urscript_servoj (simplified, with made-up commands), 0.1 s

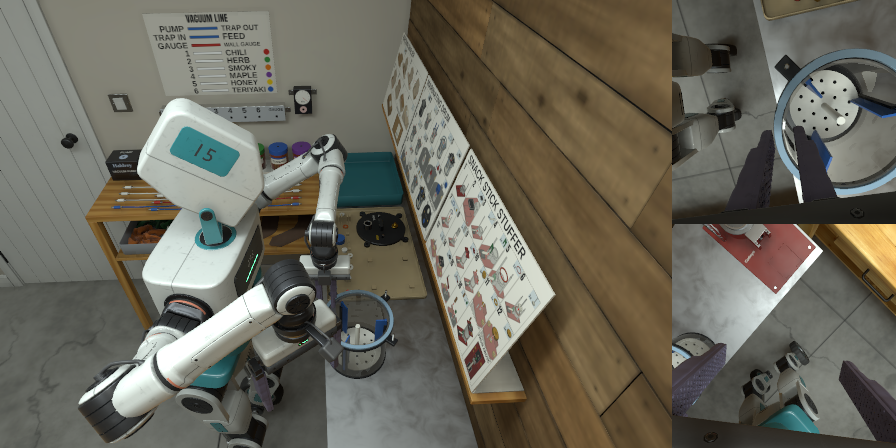R joints 162 50 -126 88 -49 115 -101, 359 -339 1294, 0 0 -100, -72 -70 0, 128. L joints 122 16 -101 109 -61 80 5, 343 12 1075, 2 0 -100, 99 13 2, 23. Torso joints 393. Base. Camera 481 -702 1997, -11 75 -66, 99 15 -1
right: servoj([2.8214, 0.8784, -2.1990, 1.5386, -0.8575, 2.0106, -1.7672])
right: rq_move(0)
left: servoj([2.1364, 0.2795, -1.7573, 1.9009, -1.0723, 1.3945, 0.0846])
left: rq_move(210)
set_torso([0.393])
set_base([0.000, 0.000, 0.0000])

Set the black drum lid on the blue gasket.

left: servoj([2.1360, 0.4347, -1.7557, 1.9896, -1.1211, 1.4452, -0.0920])
left: rq_move(130)
set_base([0.000, 0.000, 0.0002])
